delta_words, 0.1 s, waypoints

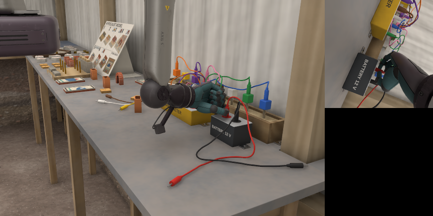R 193 277 828, 94 31 -13, 15 -3 99, 0, tips 16 37 105, 19 57 108, 7 45 63, -10 43 56, -22 42 51. Base. Camera 352, 0 31 95, 100 -1 0

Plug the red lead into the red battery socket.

R left 15 up 10 away 3 tipaway 0t500498500i499502500m500500500r500501499l500500500 B500500500
